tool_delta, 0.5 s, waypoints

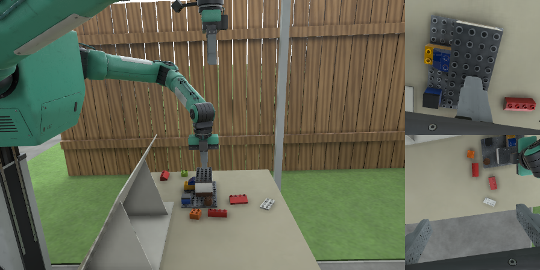R 25 17 781, 0 100 0, -1 0 100, 110. L -7 413 958, 0 100 0, 100 0 -3, 0. Base. Camera 521, -1 29 96, 100 4 0

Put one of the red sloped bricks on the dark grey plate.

R498499501 L437588515501500490540 B500500500
